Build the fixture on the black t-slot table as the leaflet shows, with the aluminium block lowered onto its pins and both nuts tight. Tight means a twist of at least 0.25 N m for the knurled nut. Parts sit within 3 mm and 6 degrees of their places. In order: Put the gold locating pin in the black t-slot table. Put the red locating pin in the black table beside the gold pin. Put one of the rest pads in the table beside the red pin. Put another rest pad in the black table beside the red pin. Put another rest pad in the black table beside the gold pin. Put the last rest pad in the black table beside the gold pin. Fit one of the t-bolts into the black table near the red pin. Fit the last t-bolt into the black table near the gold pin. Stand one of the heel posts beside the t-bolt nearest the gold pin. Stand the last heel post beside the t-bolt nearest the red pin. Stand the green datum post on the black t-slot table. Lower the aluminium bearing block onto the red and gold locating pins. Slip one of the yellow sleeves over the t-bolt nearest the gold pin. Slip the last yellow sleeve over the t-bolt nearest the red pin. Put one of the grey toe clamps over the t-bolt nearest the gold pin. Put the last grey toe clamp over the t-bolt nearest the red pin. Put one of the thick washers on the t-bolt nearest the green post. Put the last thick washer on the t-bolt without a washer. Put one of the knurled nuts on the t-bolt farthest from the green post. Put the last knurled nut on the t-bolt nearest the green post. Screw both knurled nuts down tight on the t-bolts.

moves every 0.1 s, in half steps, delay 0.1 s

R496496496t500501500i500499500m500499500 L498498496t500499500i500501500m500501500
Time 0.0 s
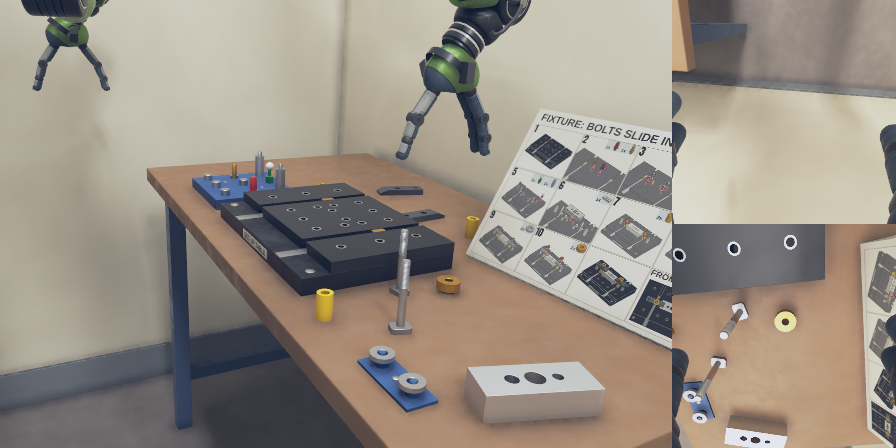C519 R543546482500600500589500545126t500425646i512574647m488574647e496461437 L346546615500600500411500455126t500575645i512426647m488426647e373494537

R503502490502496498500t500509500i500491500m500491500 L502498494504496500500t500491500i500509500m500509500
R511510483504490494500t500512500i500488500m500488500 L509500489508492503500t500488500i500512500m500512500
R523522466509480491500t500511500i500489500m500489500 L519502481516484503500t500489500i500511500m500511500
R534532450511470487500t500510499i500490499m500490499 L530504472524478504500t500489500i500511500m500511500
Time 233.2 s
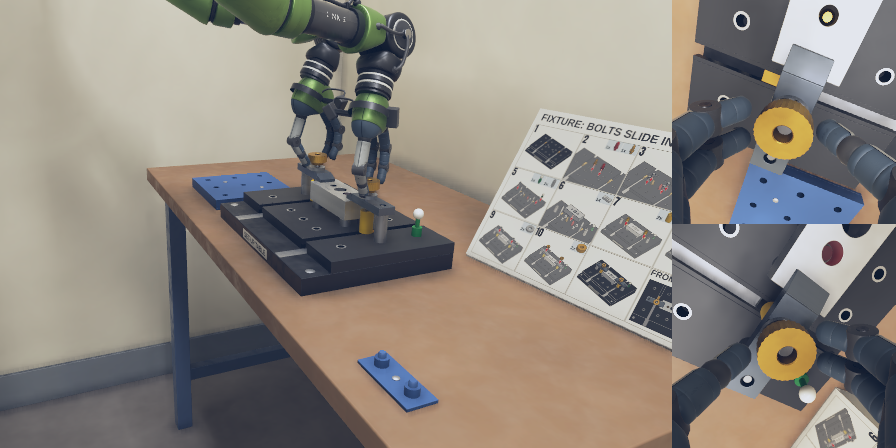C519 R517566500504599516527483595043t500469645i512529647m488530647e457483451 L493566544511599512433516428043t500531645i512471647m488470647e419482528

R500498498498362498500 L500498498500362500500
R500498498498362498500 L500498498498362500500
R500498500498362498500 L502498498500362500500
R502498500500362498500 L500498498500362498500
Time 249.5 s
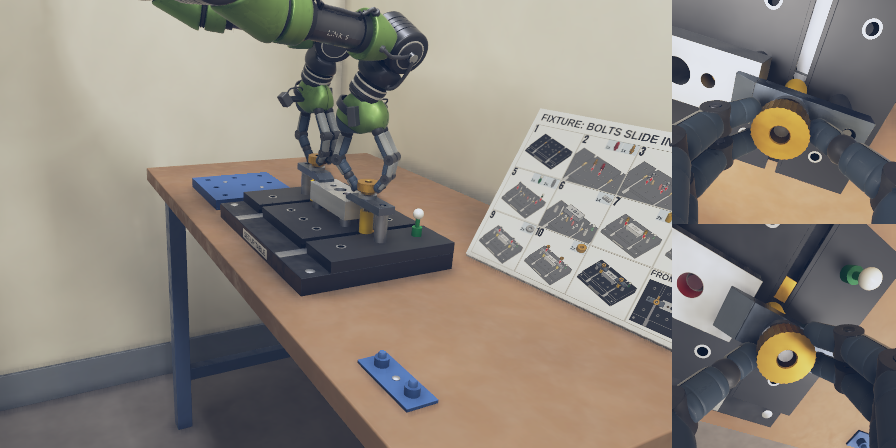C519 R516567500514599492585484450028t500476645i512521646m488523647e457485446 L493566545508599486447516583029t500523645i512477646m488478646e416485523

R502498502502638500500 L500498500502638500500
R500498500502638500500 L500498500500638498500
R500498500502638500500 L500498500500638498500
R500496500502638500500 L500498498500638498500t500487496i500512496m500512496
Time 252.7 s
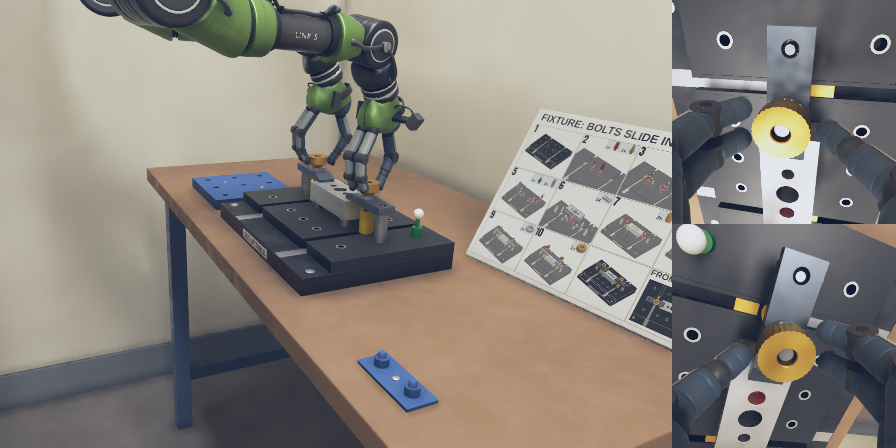C519 R517566501490599488438485423043t500469645i512529647m488530647e446492439 L494566545485599494591516539042t500530645i512471646m488471646e403492522

R496498500500412500500 L496498502500412500500
R496498500500386500500 L496498502500388500500
R494498500500370500500 L496498502502372500500
R496498500502364500500 L496498502502364500500
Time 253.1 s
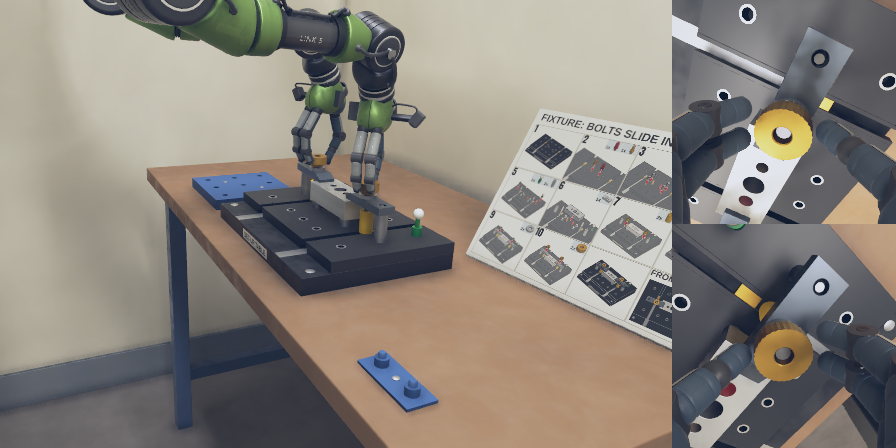C519 R516566500497599484480484403043t500469645i512529647m488530647e447492439 L493566545490599487563517576043t500530645i512471646m488471646e404492521

R496496502502362500500 L498498502502362500500
R496498500502362500500 L496498502502360500500
R496496500502362500500 L496496500502362500500
R494498498500362500500 L494498500502362500500
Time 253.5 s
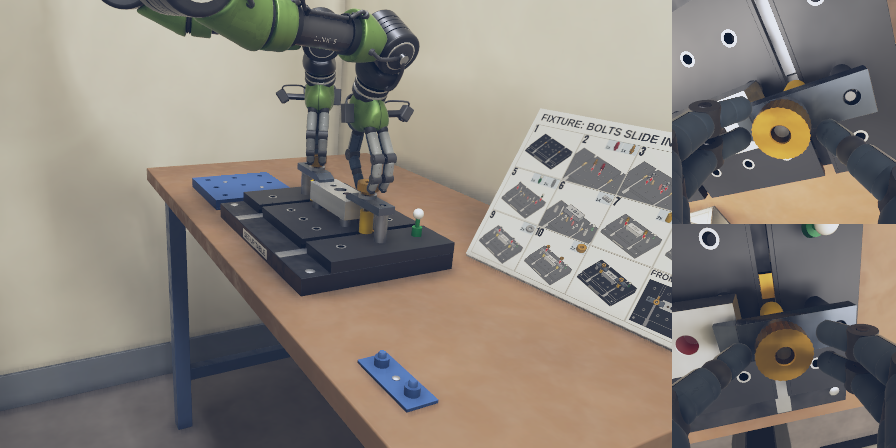C519 R516566500509599487552484416043t500469645i512529647m488530647e452489442 L493566545502599483492517598043t500530645i512471646m488471646e410489521

R494496498500362500500 L494498498502362502500
R494498496500362502500 L494498498500362502500
R496498496500362502500 L494496498500362502500
R496498496498362502500 L496496498500362502500
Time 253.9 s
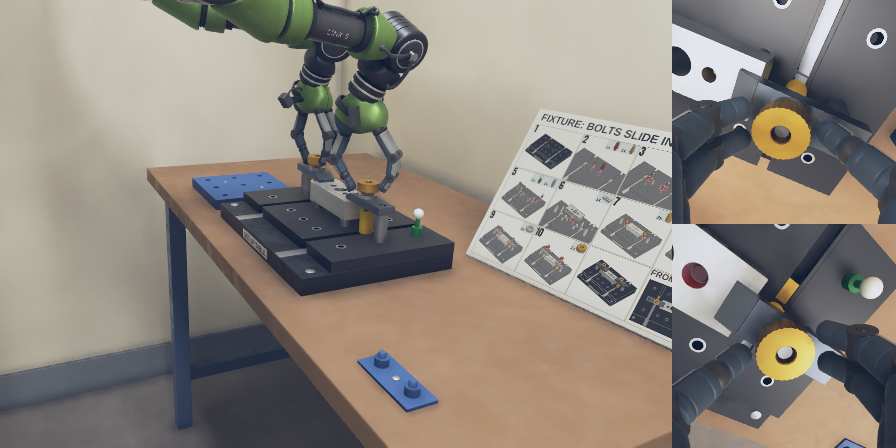C519 R516566500516599497596484477043t500469645i512529647m488530647e457485446 L493566545512599489426516565043t500530645i512471646m488471646e416485523

R496498496498362500500 L496496498500362502500
R496498496498362500500 L496498496500362502500
R498496496500362500500 L496498496500362500500
R498496496498362500500 L496498496500362500500
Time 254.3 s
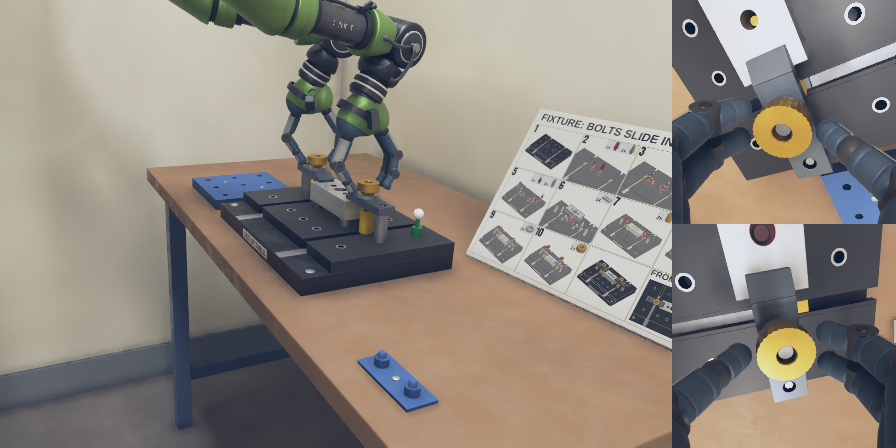C519 R516567500514599509585483550043t500469645i512529647m488530647e459482450 L493566545516599501401516495043t500530645i512471646m488471646e421482525

R498498496498362500500 L498498496500362500500
R500498496498362500500 L498496496498362500500
R500498498498362500500 L498498498498362500500
R502498498498362500500 L498498496498362500500
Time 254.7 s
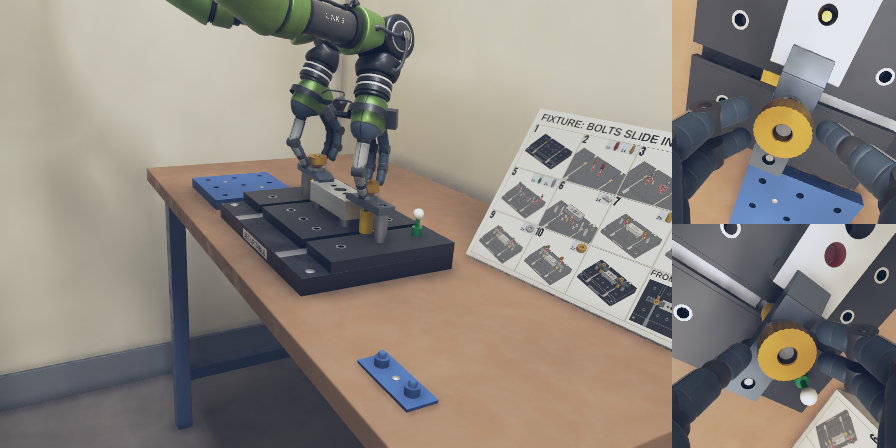C519 R516566500504599516526483595043t500469645i512529647m488530647e457483451 L493566544511599512433516428043t500530645i512471646m488471646e419482527

R500498498498362498500 L500498498498362500500
R500498498500362498500 L500498498498362500500
R500498500500362498500 L502498498500362500500
R500498500500362498500 L500498498500362500500
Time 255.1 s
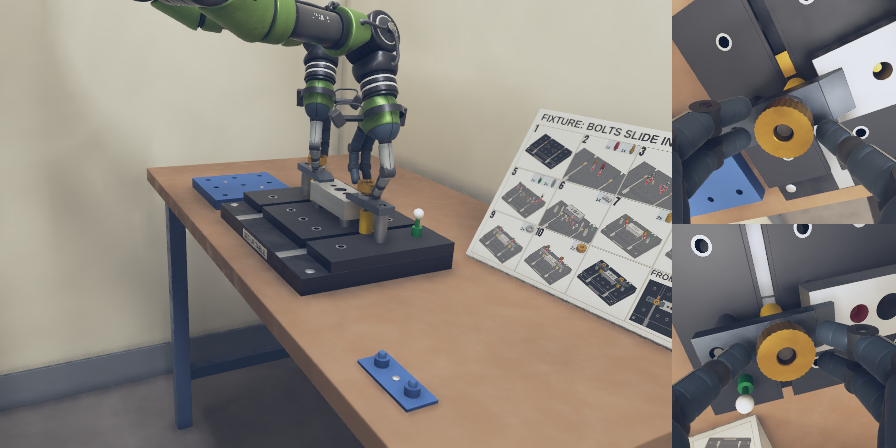C519 R517566500492599515453483587043t500469645i512529647m488530647e453486449 L493566544499599516502516401043t500530645i512471646m488471646e414486528

R500498500498362498500 L502498498500362498500
R500498502500362498500 L502498500500362498500
R500498502500362498500 L500498500500362498500
R500498502500362498500 L500498502500362498500
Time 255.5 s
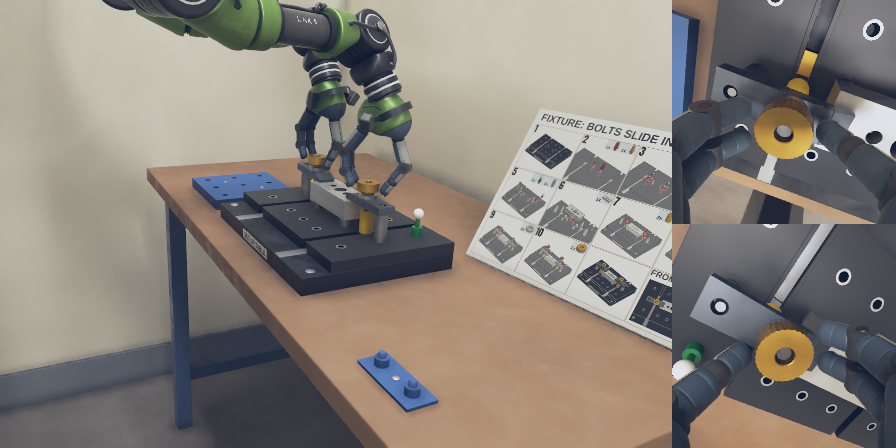C519 R516566500484599505406483529043t500469645i512529647m488530647e448490445 L494566545488599511570517431043t500530645i512471646m488471646e408489526

R500498502502366498500 L500498500500366498500
R500498500502376496500 L500498500500376498500
R502498500502412496500 L502498500500412496500
hold
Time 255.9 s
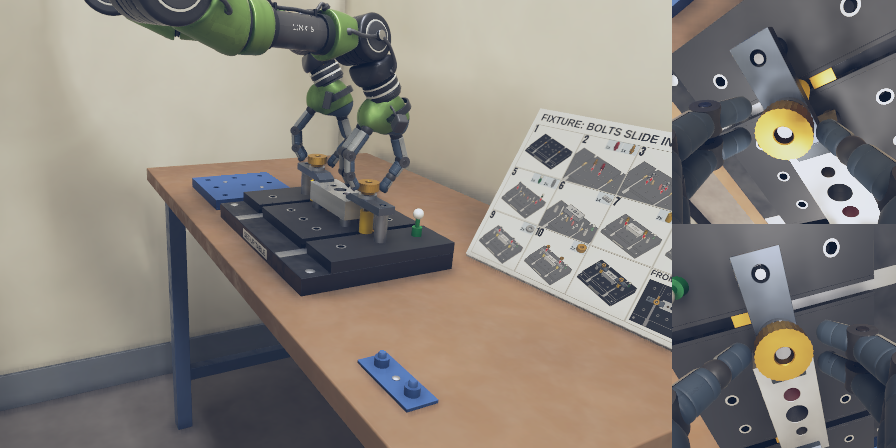C519 R517566500485599493410484459043t500469645i512529647m488530647e445492441 L493566545483599500598517495043t500530645i512471646m488471646e403492523

L500498498502482498500
hold
hold
hold
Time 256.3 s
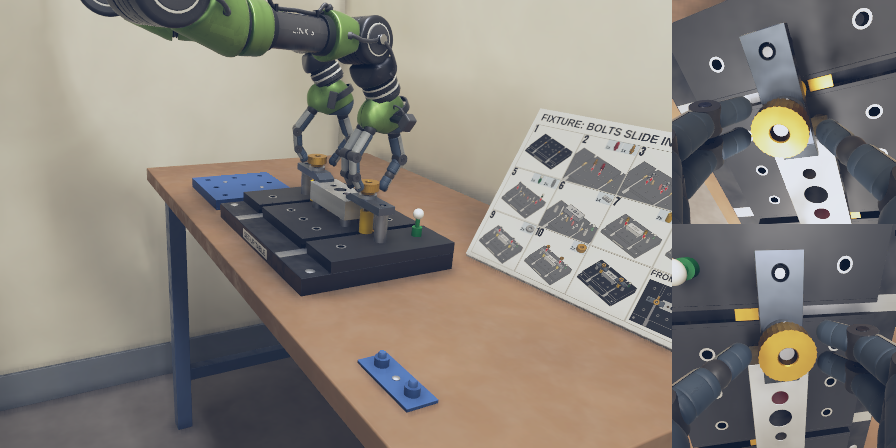C519 R517566500487599492417485447043t500469645i512529647m488530647e445492440 L494566545485599499598515509043t500530645i512471646m488471646e403492522

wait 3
R496500498 L496500500
hold
hold
L498500498
hold
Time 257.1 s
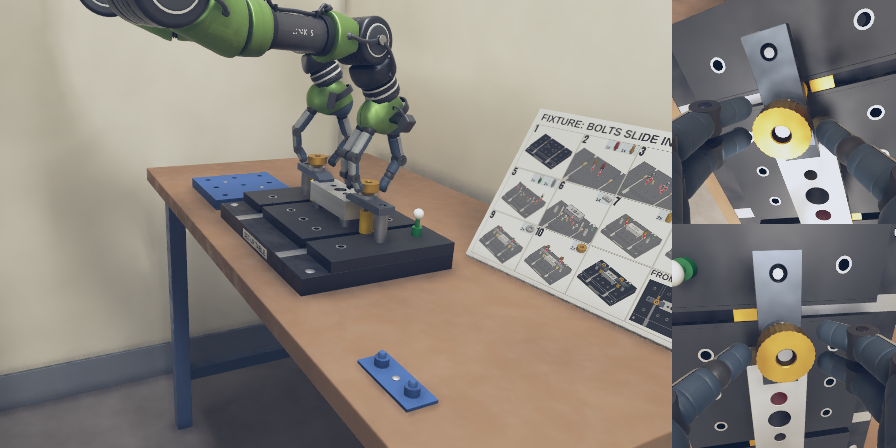C519 R517566500487599492417485447043t500469645i512529647m488530647e445492439 L494566545484599499598516509043t500530645i512471646m488471646e402492522

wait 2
Rt500504500i500495500m500494500 Lt500496500i500504500m500505500
L498498500
Rt500504500i500495500m500494500 Lt500496500i500504500
Rt500504500i500495500m500494500 Lt500496500i500504500m500505500
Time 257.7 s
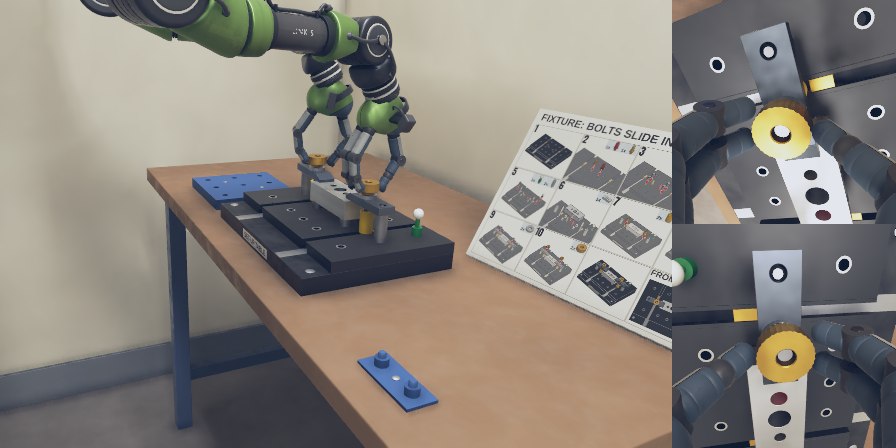C519 R517566500487599492417485447036t500473645i512526647m488525647e445492439 L494567545484599499598516509036t500527645i512474646m488474646e402492522

Rt500504500i500495500m500494500 Lt500496500i500504500m500505500
Rt500499500i500495500m500499500 Lt500501500i500504500m500499500
Rt500505499i500496499m500496499 Li500504500m500499500
Rt500511497i500493498m500491497 Lt500497499i500501499m500503499
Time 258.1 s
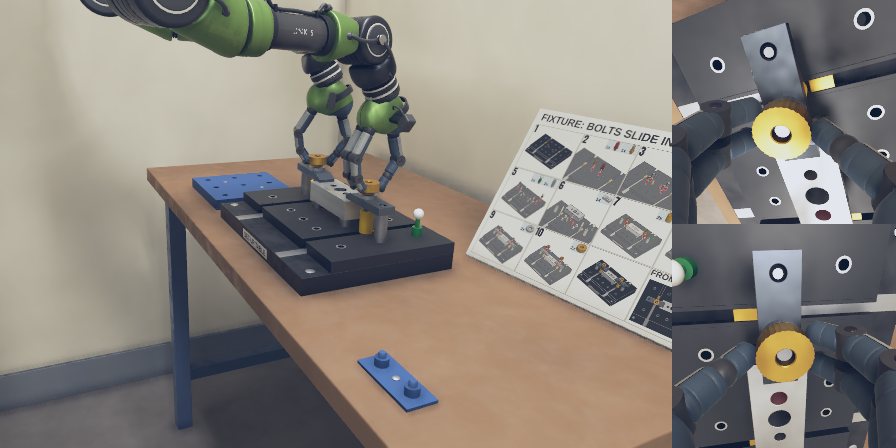C519 R517566500487599492417485447032t500473646i512522647m488523647e445492439 L494566545485599499598516509033t500526645i512477646m488475647e402492522

R500500498500512500500t500517494i500490496m500488496 L498498498500514500500t500490498i500504499m500508498
R500500498500538500500i500489496 L498498498500538500500i500505498m500508498
R498498496500570502500i500488496m500487496 L498498496500570500500t500493499
R498498496500602502500t500515496 L496498496500602500500t500492498i500507498m500508498
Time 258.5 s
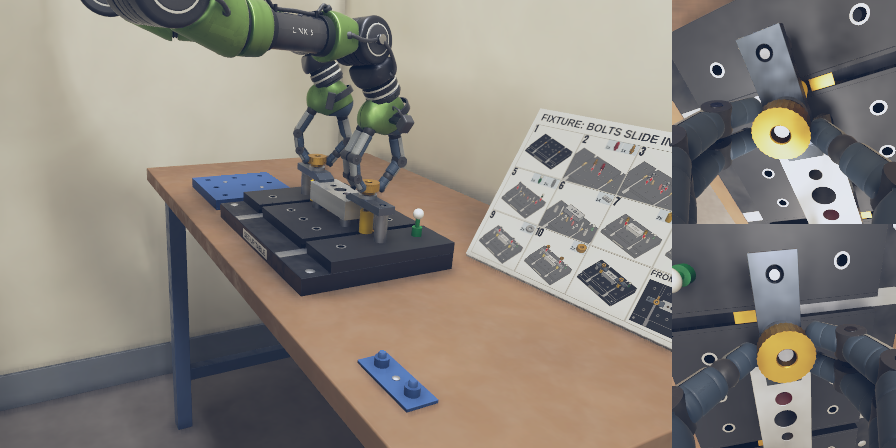C519 R517567500486599493412485456029t500476645i512522647m488522647e445492440 L494567545484599501599516498030t500524645i512478646m488476646e403492522

R498498496500622500500 L496498496500622500500t500490497i500508498m500509498
R498498496500634500500 L496498496498634500500
R498498496498638498500 L496498496498638500500t500488496i500509497m500510497
R498498496498638500500 L496498496498640500500t500487495i500510497m500512496
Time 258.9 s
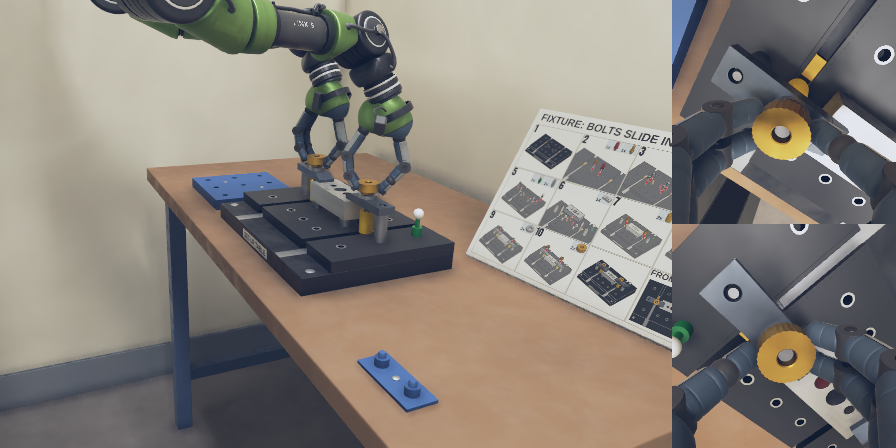C519 R517567500484599504403483519029t500476645i512522647m488522647e446491442 L493567544487599511577516438030t500524645i512478646m488477647e405491524

R496498496498638500500 L494498498498640500500t500486495i500511497
R496498496498638500500 L494498498498638500500
R496498496500640500500 L494498498498638500500
R496498498500640500500 L494498498500638500500
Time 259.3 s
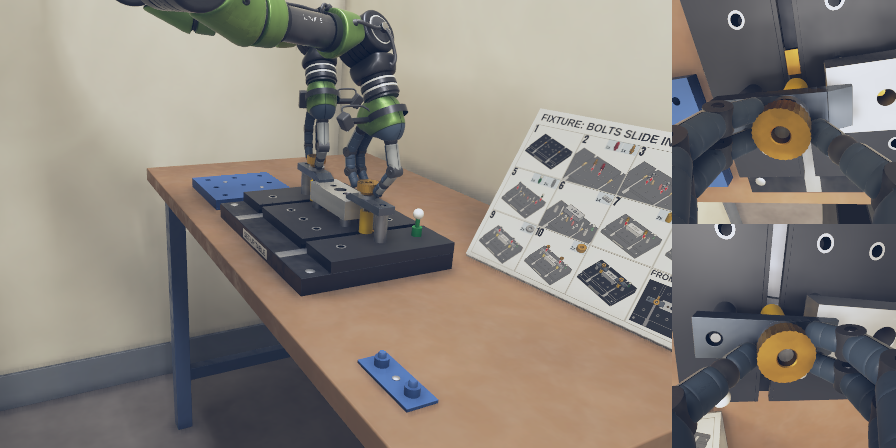C519 R516567500491599514444484581029t500476645i512522647m488522647e450488447 L493567544499599516512516402029t500524644i512479646m488477646e411488527

R496498498500638502500 L494498500500638502500
R494498498498638502500 L494498500500638502500
R494498498500638502500 L496498502500638502500
R494498500500638502500 L496498502500638502500
